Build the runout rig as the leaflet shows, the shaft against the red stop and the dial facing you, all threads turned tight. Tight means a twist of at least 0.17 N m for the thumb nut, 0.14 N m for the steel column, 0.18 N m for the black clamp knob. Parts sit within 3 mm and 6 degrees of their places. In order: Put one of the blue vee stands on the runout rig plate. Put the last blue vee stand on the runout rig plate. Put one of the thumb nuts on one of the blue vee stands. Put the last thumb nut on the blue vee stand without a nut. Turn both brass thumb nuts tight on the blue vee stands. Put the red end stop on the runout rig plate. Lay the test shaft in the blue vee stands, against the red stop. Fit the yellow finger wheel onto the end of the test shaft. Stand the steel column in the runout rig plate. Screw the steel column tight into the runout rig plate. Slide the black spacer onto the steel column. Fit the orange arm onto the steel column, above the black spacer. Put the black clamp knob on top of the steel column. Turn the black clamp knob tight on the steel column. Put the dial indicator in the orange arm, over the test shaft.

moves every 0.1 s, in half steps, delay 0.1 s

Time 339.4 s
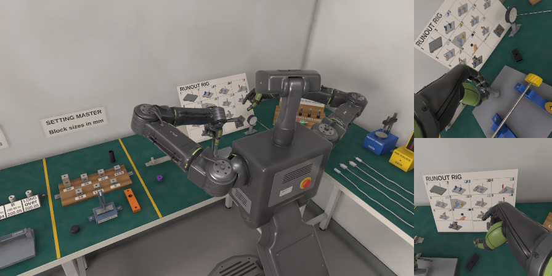C535 R558669573437577486476499597033t515514624i515580626m506543574r490540566l479539559e665644529 L518692524500600500510500400007t516465624i524441625m506443625r490460561l479461555e455628461

L504498495500580500500
L504498495500576500500
L504498495502574499500r500499498l500499498
L505496497501574497500e489550502
L505496497499576498500e498566518
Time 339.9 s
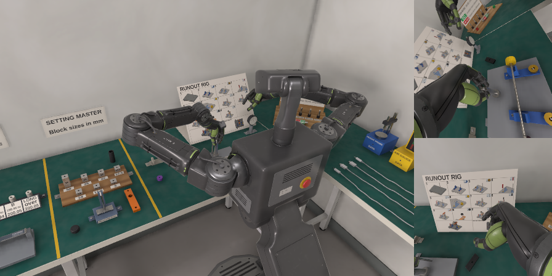C535 R558669573437577486477499597033t515514624i515580626m506543574r490540566l479539559e666644529 L518692524499600500435500424007t516465624i524442625m506443625r490460558l479460552e449633454

L502498496500578500500
L504498495500582500500t500484494r500498499l500499500
L504496495498586501500
L502496496497586499500
L502496496499586498500e547518560
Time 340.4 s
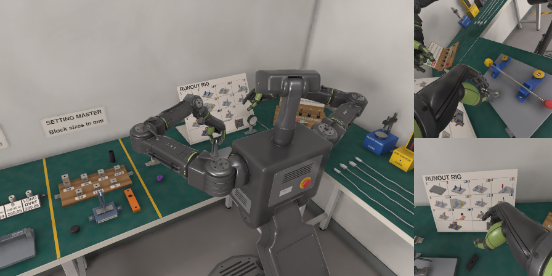C535 R558669573437577486477499597033t515514624i515580626m506543574r490540566l479539559e666644529 L518692524499600500402500483007t516465624i524442625m506444625r490458556l478459551e452647462

L502496496500588500500
Re500498500 L502496496500588500500e560494561
L501496494500586500500
L501496494499576503500e558490548
Re495504503 L501496494499544503500
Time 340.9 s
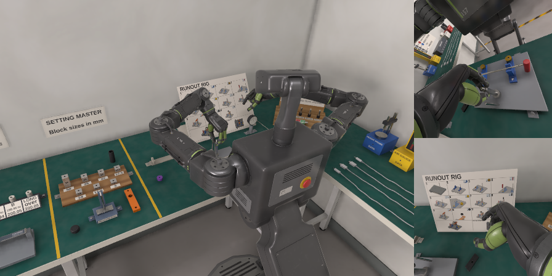C535 R559670573437577486477499597033t515514624i515580626m506543574r490540566l479539559e666644528 L518692524501600500420501560007t516465624i524442625m506444625r490458556l478459551e466649477

hold
hold
hold
L499496496498494501500t499489496i499505498m500504498
L499496496498484501500t500497500i500501500m500501500e490496492
